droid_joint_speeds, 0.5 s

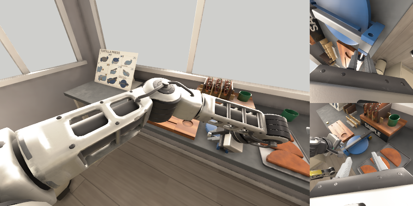R joints 72 70 -62 89 -60 62 -48, 528 -296 196, 42 67 -61, 85 -53 0, 60. L joints 90 -16 -107 60 -112 97 -10, 504 -53 56, 40 44 -80, -91 5 -42, 20. Torso joints 406. Base. Head 24 34. Camera 121 36 437, 75 34 -56, 41 -91 0

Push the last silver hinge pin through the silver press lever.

[0.00, 0.00, 0.00, 0.00, 0.00, 0.00, 0.00, 0.45, -0.01, -0.09, 0.00, -0.12, 0.00, 0.00, -0.04, 1.00, 0.000, 0.000, 0.000, 0.000, 0.00, 0.00]
